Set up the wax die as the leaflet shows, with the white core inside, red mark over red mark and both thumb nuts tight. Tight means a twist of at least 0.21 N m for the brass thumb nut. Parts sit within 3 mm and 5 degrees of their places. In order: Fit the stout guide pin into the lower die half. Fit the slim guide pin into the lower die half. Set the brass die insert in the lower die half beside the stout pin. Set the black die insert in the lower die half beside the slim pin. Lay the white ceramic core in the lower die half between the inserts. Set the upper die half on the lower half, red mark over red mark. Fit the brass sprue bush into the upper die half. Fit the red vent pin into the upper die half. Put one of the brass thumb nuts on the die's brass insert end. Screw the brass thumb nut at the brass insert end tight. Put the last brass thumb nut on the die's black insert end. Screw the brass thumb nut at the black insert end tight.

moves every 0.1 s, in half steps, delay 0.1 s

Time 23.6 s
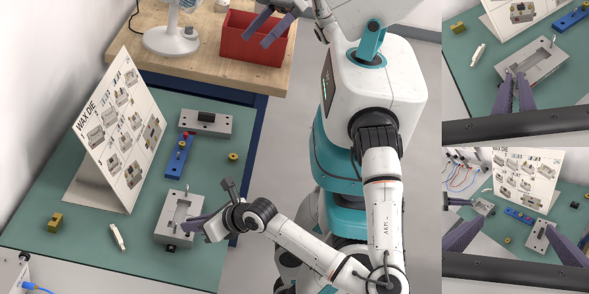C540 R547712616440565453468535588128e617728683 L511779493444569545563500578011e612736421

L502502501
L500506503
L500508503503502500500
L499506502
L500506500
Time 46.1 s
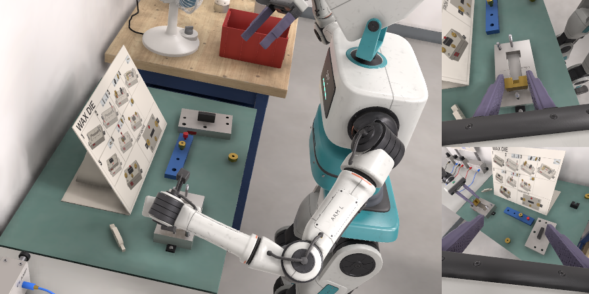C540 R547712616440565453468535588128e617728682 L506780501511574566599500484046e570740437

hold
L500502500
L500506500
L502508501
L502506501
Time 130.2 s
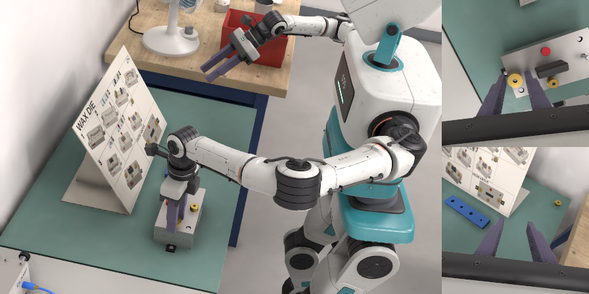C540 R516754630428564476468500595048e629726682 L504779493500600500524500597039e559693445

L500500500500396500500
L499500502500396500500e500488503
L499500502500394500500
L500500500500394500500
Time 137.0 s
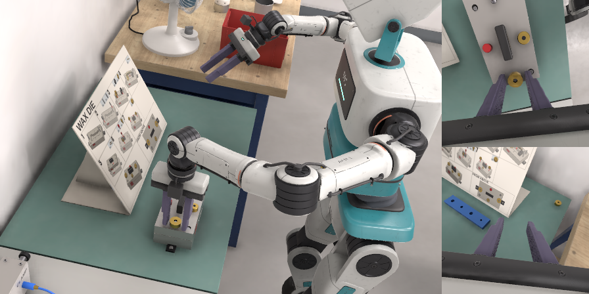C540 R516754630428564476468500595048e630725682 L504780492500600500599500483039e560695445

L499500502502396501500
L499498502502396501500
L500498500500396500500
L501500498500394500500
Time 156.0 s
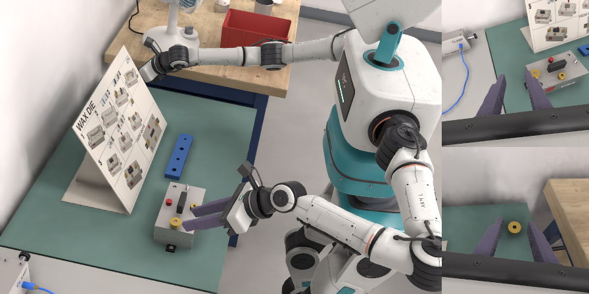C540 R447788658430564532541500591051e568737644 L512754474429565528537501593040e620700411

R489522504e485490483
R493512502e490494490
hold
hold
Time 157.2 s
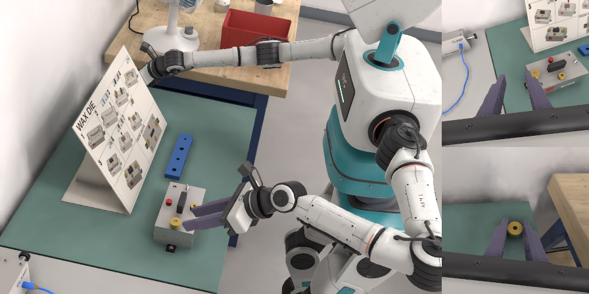C540 R444792659430565531541500591029e565735641 L512754474429565528537501593040e620700411

hold
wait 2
R514488498
R533476493e533502555
R563476492e554504576
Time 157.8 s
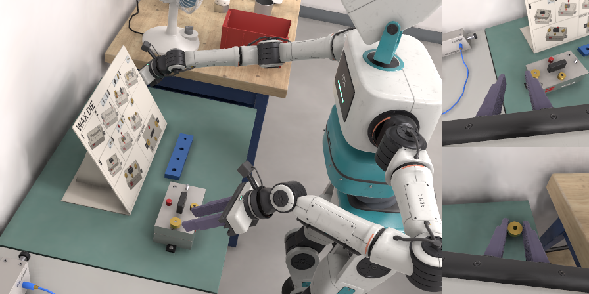C540 R447791659430565531541500591029e566735642 L512754474429565528537500593040e620700411

R588484486500500500500e570510582
R599486485
R602486481
R600484475500498500500
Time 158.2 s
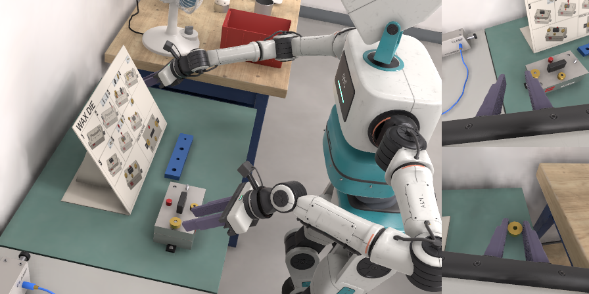C540 R465787655430564532541500591029e581737659 L512754474429565528537500593040e620700411

R594484465500494500500
R581484444500488497500
R561486421500480497500e527484524
R537486402500472500500e507488511
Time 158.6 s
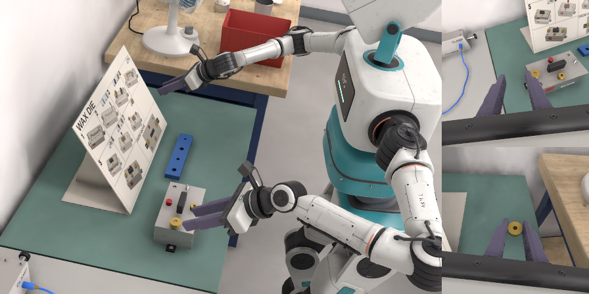C540 R484783645428564526535500594029e594736669 L512754474429564528537501593040e620700411

R521488391500468500500e496498499
R513488388500466500500
R510488388498466499500
R510490388498466499500
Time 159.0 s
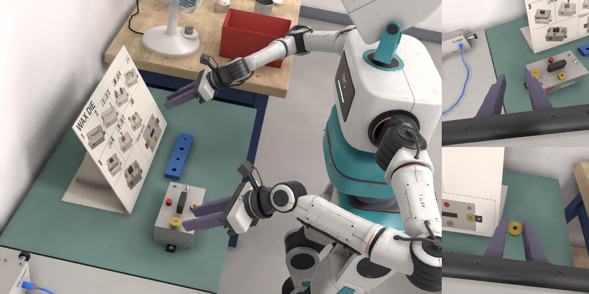C540 R489780622424564509512500599029e594735670 L512754474429565528537501593040e620700411

R510488388500466500500
R511488386500466500500e472506478
R512488389500466500500e469504475
R512488389500466500500e467504474
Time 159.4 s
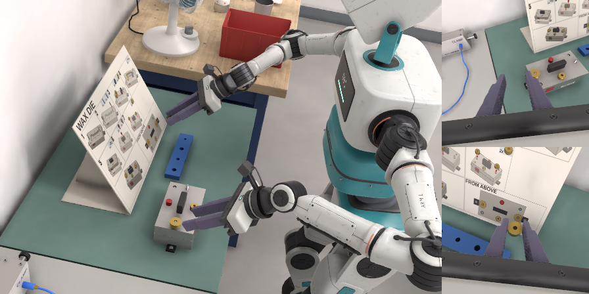C540 R491778597424565490486500599029e588737665 L512754474429565528537501593040e620700411

R513488390500466500500e465504470
R515488389498466499500e465504467
R515490389498468499500e463504463
R513488390500468500500e463502460
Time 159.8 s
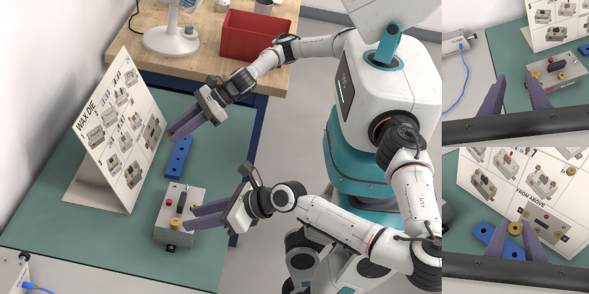C540 R494775573430565471462500592029e581738658 L512754474429565528537501593040e620700411

R515488392500466500500e462498457
R520488395500468500500e464496458
R522488405499472502500e467496461
R522488418497476500500
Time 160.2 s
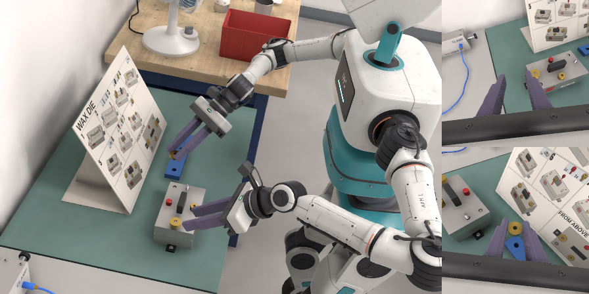C540 R498773550438565455441499581029e572738649 L512754474429565528537501593040e620700411

R525492430498478499500
R528490436500480500500
R530490440500482500500
R529490441500484500500
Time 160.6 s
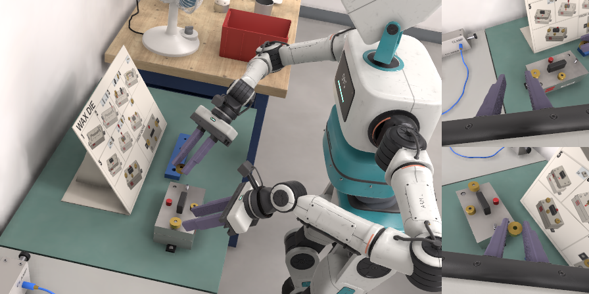C540 R504771534447565446429500570029e567737641 L512754474429565528537501593040e620700411

R527492447500486500500
R518502468500490500500
R506512489
hold
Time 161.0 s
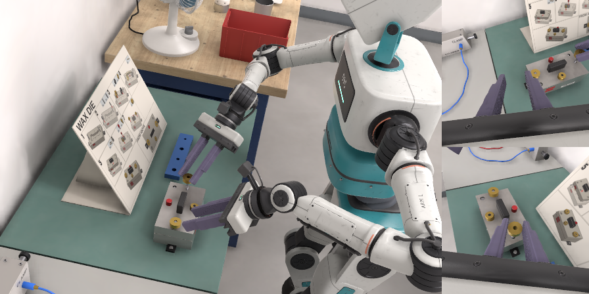C540 R509771525452565441423500563029e564737635 L512754474429565528537501593040e620700411

R500504500
hold
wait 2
R502504501
R500508503
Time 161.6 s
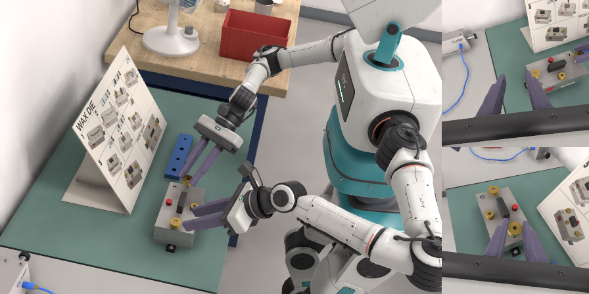C540 R509772525452565441423500563029e565738635 L512754474429565528537501593040e620700411

hold
R500504500
R500504500
R500504500
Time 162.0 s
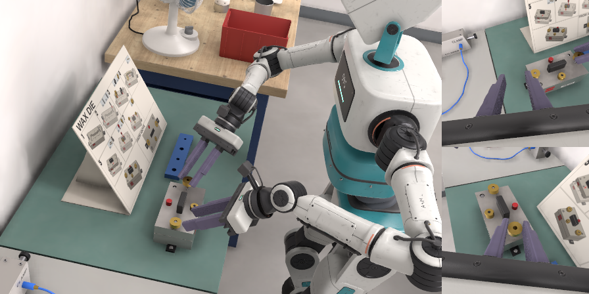C540 R509773525452565441423500563029e565739636 L512754474429565528537501593040e620700411

R500504500
R500506500
R500508500
R500510500
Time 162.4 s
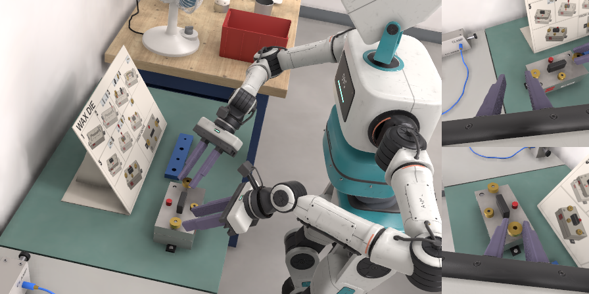C540 R509774525452565441423500563029e566739636 L512754474429565528537501593040e620700411

R500510500
R501508498
R500504500
hold
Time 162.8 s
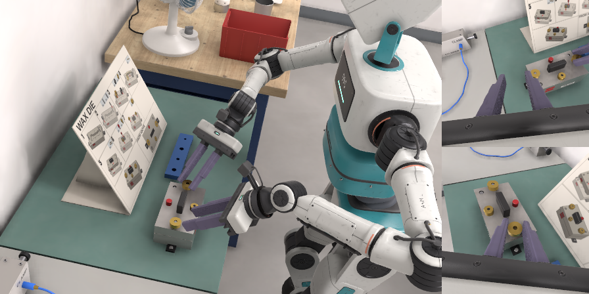C540 R509776525452565441423500563029e566740636 L512754474429564528537501593040e620700411

hold
R500502500500500500512
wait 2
R500502500
R500500500504492498500
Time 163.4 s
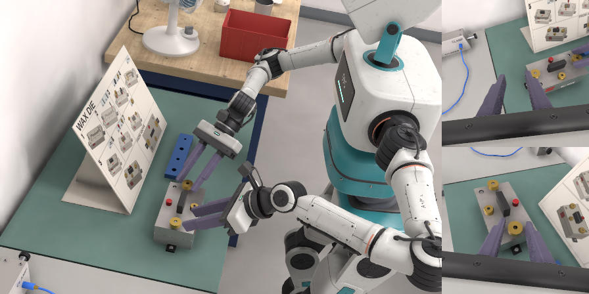C540 R509776525452565441423500563041e566740636 L512754474429565528537501593040e620700411

R501500498513474490500
R503500500522456485500
R504500501531444484500
R504502501538436487500
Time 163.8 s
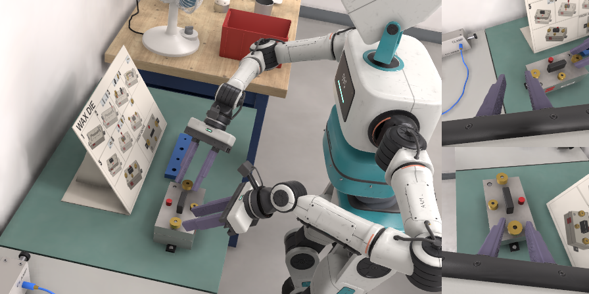C540 R509777525471575441410499544041e561732635 L512754474429565528537501593040e620700411

R506502502544428489500
R507502503546424493500
R507502503546424501500
R503504505545428508500
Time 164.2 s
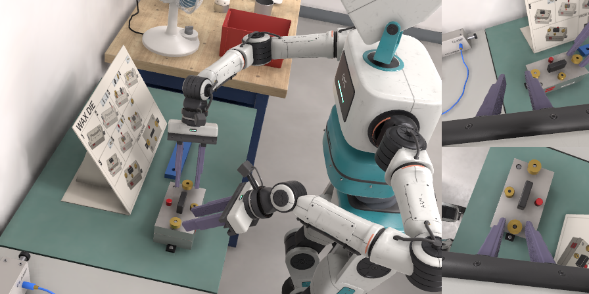C540 R510777526503593462400500491041e552717616 L512754474429565528537501593040e620700411

R501504506543432514500
R499504504537438517500
R498504503529446518500
R498502503519462515460
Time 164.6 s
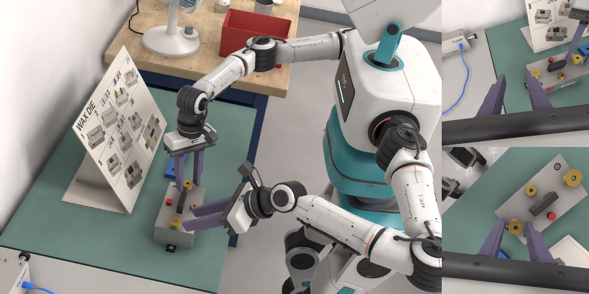C540 R510778527505600494417500444041e551708593 L512754474429565528537501593040e620700411

R496500502509482507500
R497500500
hold
hold
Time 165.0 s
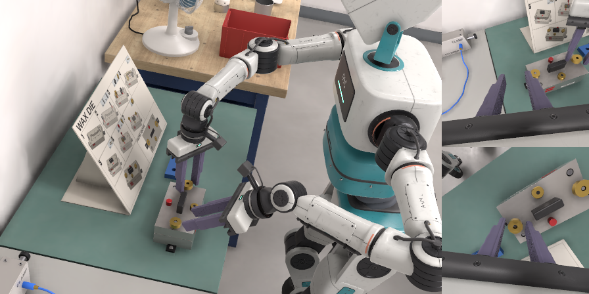C540 R510778527500600500425501434038e552706589 L512754474429565528537501593040e620700411

hold
hold
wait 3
R500502500500546500500
R500502500500592500500
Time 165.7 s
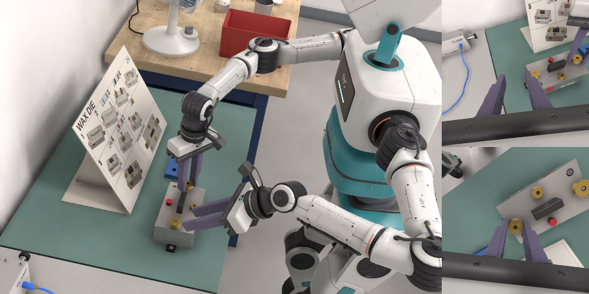C540 R510778527500600500422500437029e552707589 L512754474429565528537501593040e620700411

R500502500500608500500
R500502500499610502500
R500502500500610500500
R500502500500610500500
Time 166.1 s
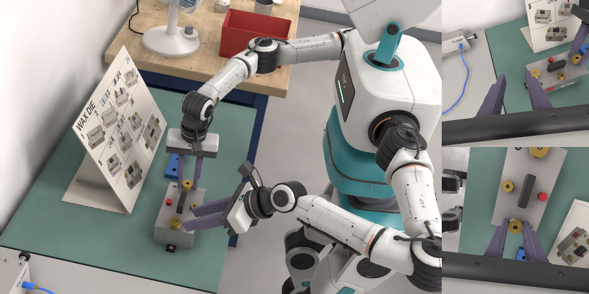C540 R510778527500600500401500514029e552707589 L512754474429565528537501593040e620700411

R500502500500610500500
R500502500500608500500
R500502500502608501500
R500502500500610500500
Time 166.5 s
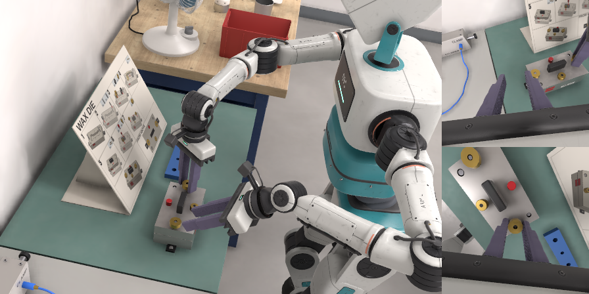C540 R510778527500600500443500582029e552707589 L512754474429564528537501593040e620700411

R500502500500610500500
R500502500500610500500
R500502500500610500500e501512498
R500502500500608500500
